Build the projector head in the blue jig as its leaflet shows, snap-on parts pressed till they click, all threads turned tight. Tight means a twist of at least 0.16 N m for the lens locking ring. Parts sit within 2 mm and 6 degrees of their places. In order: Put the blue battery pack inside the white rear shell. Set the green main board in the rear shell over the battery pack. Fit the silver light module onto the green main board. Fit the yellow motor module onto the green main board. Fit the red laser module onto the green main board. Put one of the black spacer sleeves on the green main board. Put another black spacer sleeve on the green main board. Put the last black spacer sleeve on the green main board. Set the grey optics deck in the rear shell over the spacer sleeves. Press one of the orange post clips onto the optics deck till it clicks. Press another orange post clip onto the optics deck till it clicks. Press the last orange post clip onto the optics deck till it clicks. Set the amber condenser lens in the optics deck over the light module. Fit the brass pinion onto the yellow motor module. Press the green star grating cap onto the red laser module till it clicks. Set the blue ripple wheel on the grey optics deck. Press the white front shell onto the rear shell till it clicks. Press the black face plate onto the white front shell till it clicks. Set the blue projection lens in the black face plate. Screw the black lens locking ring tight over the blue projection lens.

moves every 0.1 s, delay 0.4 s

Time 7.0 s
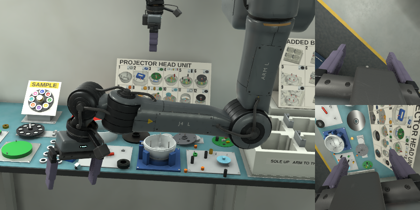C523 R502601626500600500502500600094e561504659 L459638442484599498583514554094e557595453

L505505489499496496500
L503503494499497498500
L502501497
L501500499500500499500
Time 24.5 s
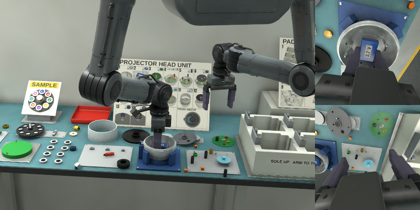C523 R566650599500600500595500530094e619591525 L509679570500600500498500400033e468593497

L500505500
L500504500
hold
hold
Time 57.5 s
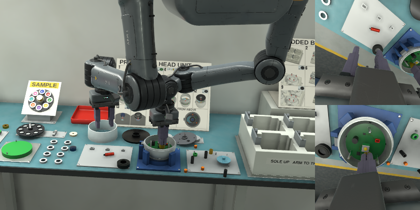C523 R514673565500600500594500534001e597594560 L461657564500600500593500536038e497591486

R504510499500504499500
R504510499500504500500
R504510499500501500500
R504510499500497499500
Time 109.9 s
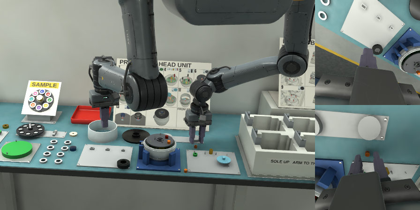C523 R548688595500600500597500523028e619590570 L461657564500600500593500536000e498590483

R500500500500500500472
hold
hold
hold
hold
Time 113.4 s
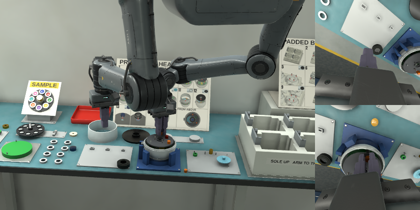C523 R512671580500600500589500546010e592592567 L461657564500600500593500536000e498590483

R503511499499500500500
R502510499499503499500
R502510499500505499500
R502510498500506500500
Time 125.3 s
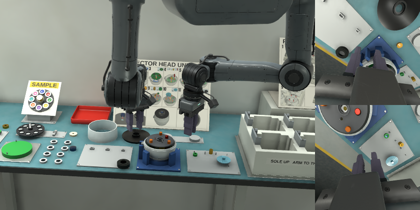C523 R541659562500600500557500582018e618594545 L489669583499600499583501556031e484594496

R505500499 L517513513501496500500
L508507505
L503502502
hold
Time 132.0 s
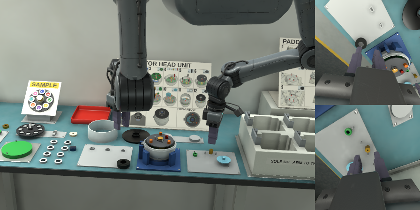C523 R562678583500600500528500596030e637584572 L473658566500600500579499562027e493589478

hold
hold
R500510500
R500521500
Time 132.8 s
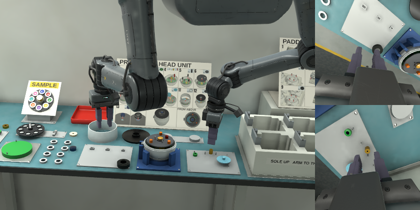C523 R562680583500600500528500596030e636584572 L461657564500600500593500536027e498589482

hold
R500500500500500500480
hold
R500500500
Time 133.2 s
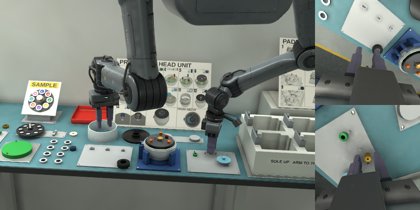C523 R562689583500600500528500596030e633585573 L461657564500600500593500537027e498589482

hold
hold
hold
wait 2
R498489499
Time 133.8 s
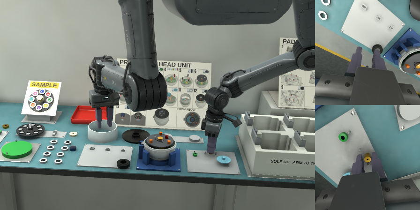C523 R562689583500600500528500596013e633585573 L461657564500600500593500537027e498589482

R493477497500499500500
R479473491500497500500
R464473485500495500500e476510495
R454475482500493500500e465514493
R452478482500493500500e458515488
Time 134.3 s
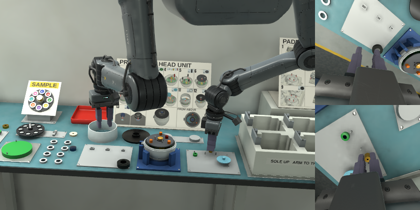C523 R561685583500600500528500596013e634585573 L461657564500600500593500537027e498589482

R452479480500493500500e455514483
R452479479500493500500e452512481
R452480480500493499500e451508480
R454483481500493499500e453504482
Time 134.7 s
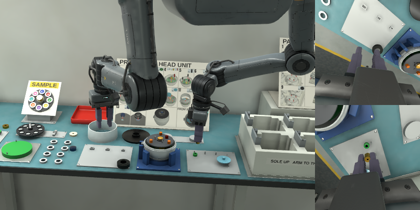C523 R545674577500600500520500598013e625588571 L461657564500600500593500537027e498589482

R463489484500494500500e463500491
R473496489500496500500
R486501494
R496503498
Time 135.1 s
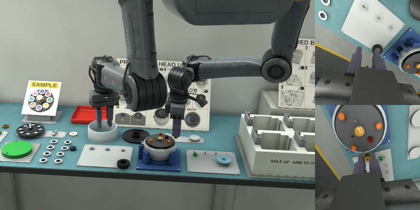C523 R523665569500600500509500600013e604593563 L461657564500600500593500537027e498589482

hold
hold
hold
R500503500
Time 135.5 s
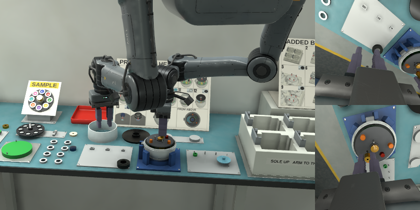C523 R513663565500600500504500600013e592593562 L461657564500600500593500537027e498589482

R500507500
R500507501
R500505501
R500503500
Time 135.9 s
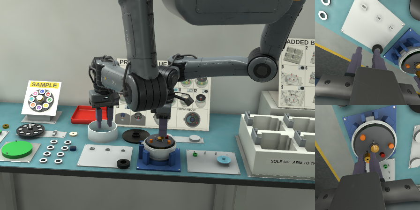C523 R513664565500600500504500600013e592593562 L461657564500600500593500537027e498589482

hold
hold
R500504500
R500507500500500500508
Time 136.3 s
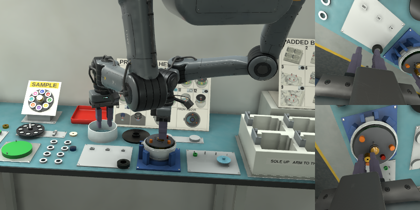C523 R514667565500600500504500600013e593592565 L461657564500600500593500537027e498589482

R500505500
hold
hold
R500500500
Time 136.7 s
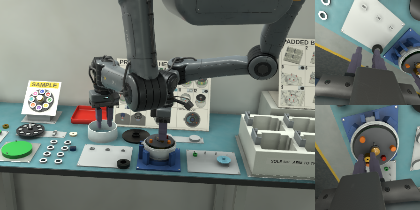C523 R514668565500600500504500600013e593592566 L461657564500600500593500537027e498589482

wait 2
R504490501500505500512
R510483504500511500500
R522491509500524500500
R534504515500538500500
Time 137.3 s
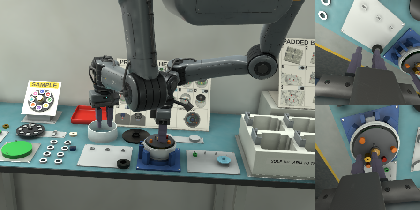C523 R513669565500600500504500600021e593592567 L461657564500600500593500537027e498589482

R541514518500546500500
R542521518500548500500e544497499
R540526517500546500500e539495503
R536528516501542500500
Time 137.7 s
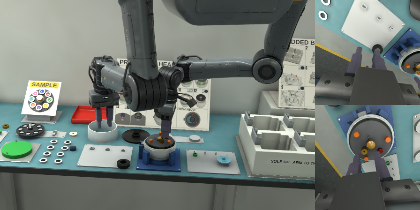C523 R518664567500600500524500597033e598594560 L461657564500600500593500537027e498589482

R529523513501533500500
R520516508500523500500
R510508505500512501500
hold
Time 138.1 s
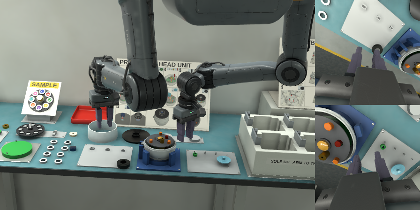C523 R537673574500600499582500558033e617593557 L461657564500600500593500537027e499590482

hold
hold
hold
hold
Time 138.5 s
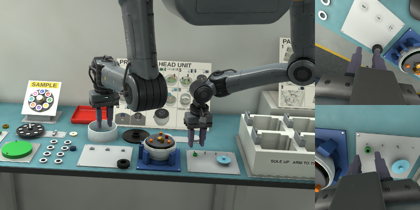C523 R546681578500600500597500524033e624592555 L461657564500600500593500537027e498590482

R500511500
R500522500
R500524500
R500520500
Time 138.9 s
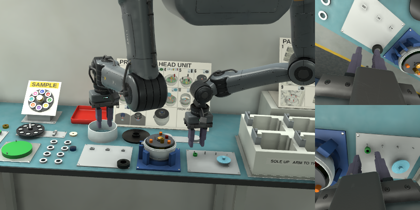C523 R546680578500600500597500524033e625592555 L461657564500600500593500537027e498590482

R500512500
hold
hold
R500500500500500500474
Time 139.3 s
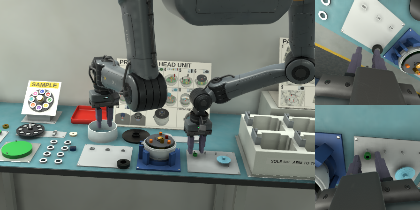C523 R546689578500600500597500524033e623592558 L461657564500600500593500537027e498590482

hold
hold
hold
hold
hold
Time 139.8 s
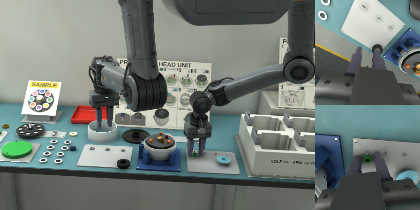C523 R546691578500600500597500524033e621592559 L461657564500600500593500537027e498590482

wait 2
R499489499500502500500
R495478499500505500500
R485470497500516499500
R474465496500528499500
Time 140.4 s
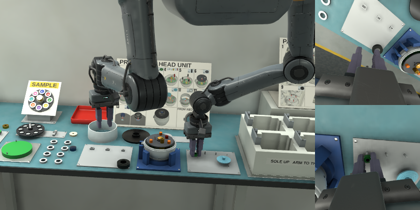C523 R546691578500600500597500524015e621592559 L461657564500600500593500537027e498590482

R466464494500536500500
R462467494500540500500
R462474494500541500500
R464482494501539500500
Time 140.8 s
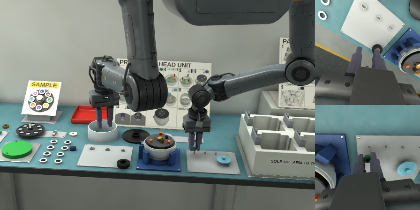C523 R543683578500600500599500512015e621593554 L461657564500600500593500537027e498590482

R471491495501531500500
R480498497500521500500
R490501499500511500500
R497503499
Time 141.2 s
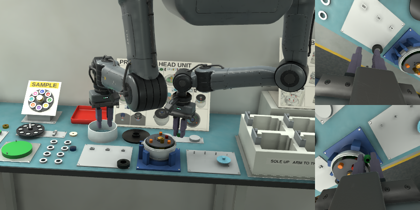C523 R527668575500600499589500454015e610595545 L461657564500600500593500537027e498590482

hold
hold
hold
R501503500
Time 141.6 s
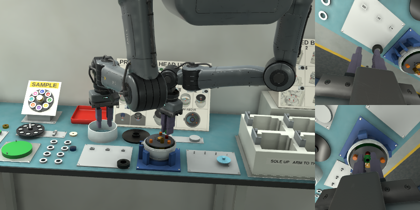C523 R518666574500600500568500427015e603595547 L461657564500600500593500537027e498590482

R500506500
R500507500
R500505500
R500505500
R500505500
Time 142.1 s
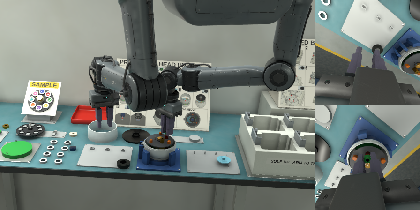C523 R518667574500600500568500427015e603595547 L461657564500600500593500537027e498590482

hold
hold
R501504499500499500500
R501507499500497500500
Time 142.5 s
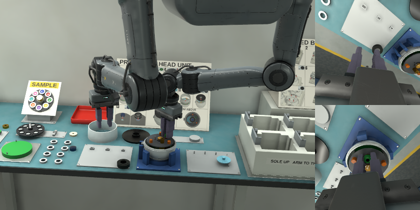C523 R518670574500600500568500427015e602595547 L461657564500600500593500537027e498590482

R502509499500496500500
R503510499500496500500
R503510499500500499500
R503510499500504499500
R503510499500505500500
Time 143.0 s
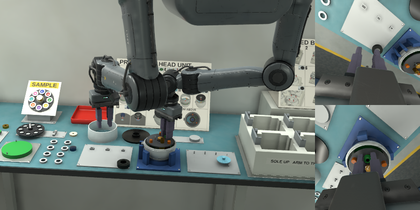C523 R518670574500600500569500428015e602595547 L461657564500600500593500537027e498589482

R503510499500505500500
R503510499500505499500
R503510499500504499500
R502506499500500500500
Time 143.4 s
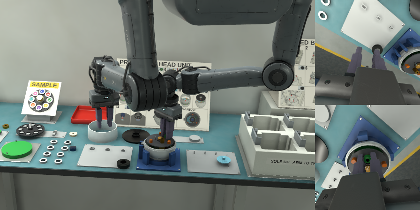C523 R518671574500600500570500428015e602595547 L461657564500600500593500537027e498589482

R501502499500496500500
R500502500500496500500
R500502500
hold
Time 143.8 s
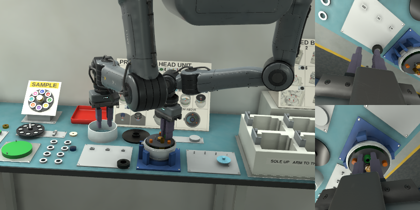C523 R518671574500600500565500424015e602595547 L461657564500600500593500537027e498590482

hold
R500501500
R500500500500500500510
R500500500500500500508
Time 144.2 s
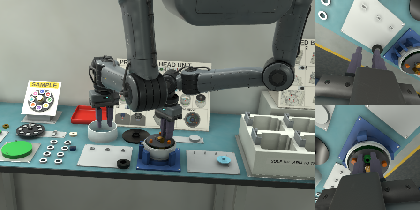C523 R518670574500600500568500426015e602595547 L461657564500600500593500537027e498590482

hold
hold
hold
hold
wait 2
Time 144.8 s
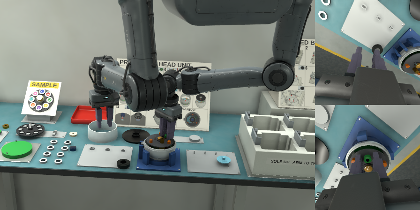C523 R518670574500600500568500426024e602595547 L461657564500600500593500537027e498590482

R500488500
R504477499500500500503
R522481497500500499500
R542492495501500498500
R553505494501499498500
R555514493501499498500
R555518493501500498500e545489495
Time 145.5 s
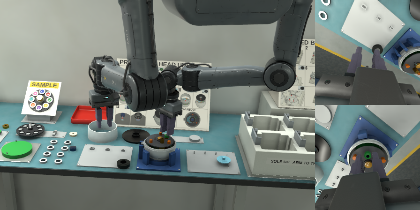C523 R518665574500600500568501426023e604595546 L461657564500600500593500537027e498590482

R555519494501500498500e543486496
R554519494501499498500
R551518492501499498500
R541514494500500498500
